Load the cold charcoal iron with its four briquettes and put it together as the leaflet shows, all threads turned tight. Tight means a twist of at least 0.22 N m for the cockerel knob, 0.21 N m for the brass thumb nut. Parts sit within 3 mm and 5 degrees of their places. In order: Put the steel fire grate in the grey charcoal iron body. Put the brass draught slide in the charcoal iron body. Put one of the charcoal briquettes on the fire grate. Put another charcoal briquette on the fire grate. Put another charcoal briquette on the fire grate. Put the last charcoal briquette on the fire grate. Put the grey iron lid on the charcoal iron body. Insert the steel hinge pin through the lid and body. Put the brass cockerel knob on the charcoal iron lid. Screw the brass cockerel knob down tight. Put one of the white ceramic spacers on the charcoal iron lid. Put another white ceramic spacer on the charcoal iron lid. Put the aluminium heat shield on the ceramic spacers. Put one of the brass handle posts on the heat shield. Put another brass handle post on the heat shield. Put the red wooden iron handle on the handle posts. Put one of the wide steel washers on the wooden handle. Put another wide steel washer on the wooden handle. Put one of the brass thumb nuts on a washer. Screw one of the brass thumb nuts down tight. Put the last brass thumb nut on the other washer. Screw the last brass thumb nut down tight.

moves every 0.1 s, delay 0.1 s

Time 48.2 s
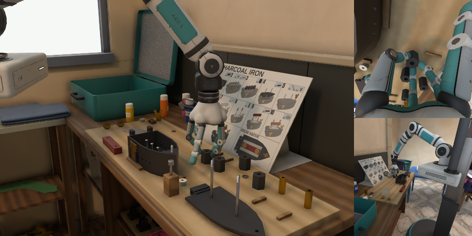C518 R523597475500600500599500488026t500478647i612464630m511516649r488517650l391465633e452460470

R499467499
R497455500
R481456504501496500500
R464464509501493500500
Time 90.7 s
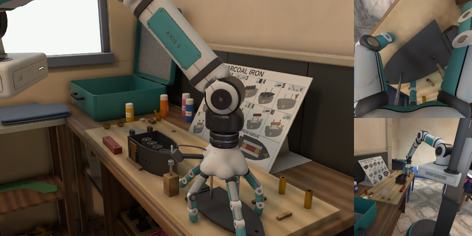C518 R524604408500600500589500546134t500430647i612464629m547564647r456561647l387464629e453472434

hold
Rm501501500
Rm498497501r503496501l501500501
Rt500512501i497501503m492489502r508488502l504501504
Rt500523499i494501505m486480502r514480501l506502505
Rt500524498i494502505m486480501r515479500l506502505
Rt500517497i494502505m487483499r513482498l506502505
Rt500517497i494502505m489484499r512483498l506502505
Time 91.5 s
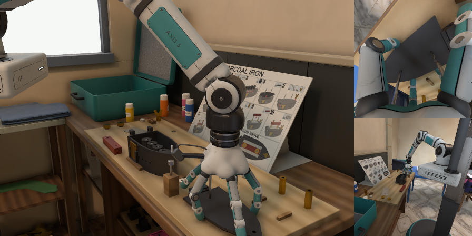C518 R524603408501600501589499546110t500443647i607465634m539555649r462553648l393465634e453472434

Rt500519496i494502504m489483498r512481497l506502505
Rt500521495i494502504m490482498r512480497l506502504
Ri494503504m491482498r511480497l505502503
Ri494503504m492482499
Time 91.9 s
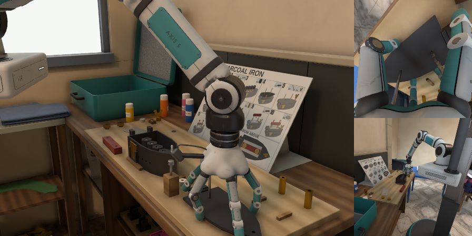C518 R524603408501600501589499546108t500443647i602466637m537554648r464552647l399467639e453472434

R498496500t500521496i494503504m492481499r510480498l505501503
R498491500i494503504m493481499r510479498l505501503
R499480500i494503504
R501467499i494504504m494481499r509479498
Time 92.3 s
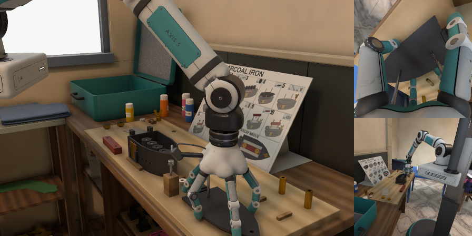C518 R524602408500600501589500546108t500443646i597467641m537554648r464552647l406469643e453471434

R500453500i494504504m494480499
R497454502500501501500t500521493i495502502m483479493r516480493
R497455505t500519494m483483493r516484493
R496464507t500492505i522493485m499503501r500505502l480494485
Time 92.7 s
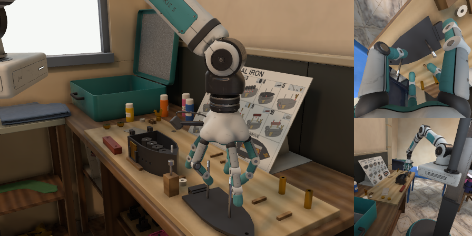C518 R524581409500600500589500545042t500476639i589471645m520526642r482523641l407469644e446457437

R497481505t500487508m504507504r495508505
Rt500491506m503505504r496505505
Rt500501501m498498501r501499501
Rt500504500r503497500
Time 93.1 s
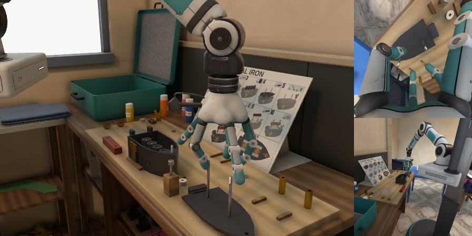C518 R523576410500600500589500545057t500465646i612464630m523531646r478529646l388464630e445454438

Rt500504500m497496500r503496500
Rt500504500m497496500
Rt500504500m497496500r503497500
Rt500504500m497496500r503496500
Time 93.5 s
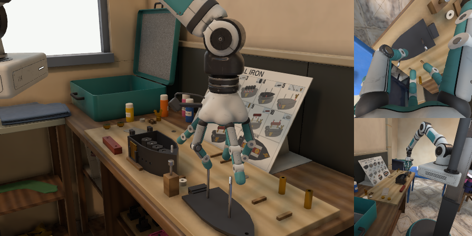C518 R523576410500600500589500545047t500470646i612464630m519527646r481526646l387463629e445454438

Rt500504500m497496500
Rt500504500m497496500r503496500
Rt500504500m497496500r503496500
Rt500504500m497496500r503496500
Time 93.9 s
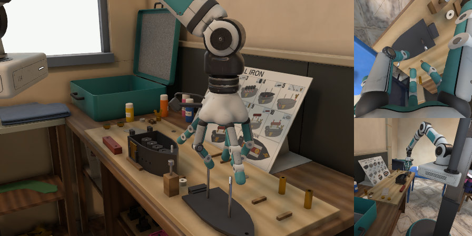C518 R523576410500600500589500545036t500475646i612464630m516522647r485521647l387463629e445454438

Rt500504500m497496500r503496500
Rt500504500m497496500r503496500
Rt500504500m497496500r503496500
Rt500504500m497496500r503496500
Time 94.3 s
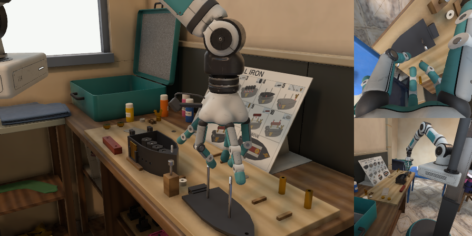C518 R523576410500600500589500545025t500480646i612464630m513517647r488517647l387463629e445454438

Rt500504500m497496500r503496500
Rt500504501m497496500r503496500
Rt500504501m497495500r503495500
Rt500505500m497495500r503495500
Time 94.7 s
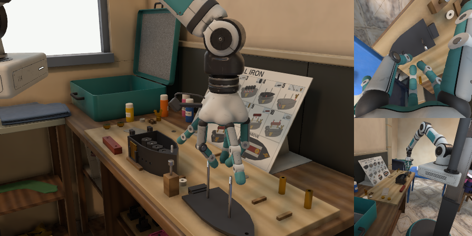C518 R523576410500600500589500545016t500485647i612464630m510513647r491513647l387463629e445454438

Rt500506500m496495500r503495500
Rt500506499m496495499r504495499
Rt500506499m496495499r505494501
R498499500t500498500m499499500r503498502
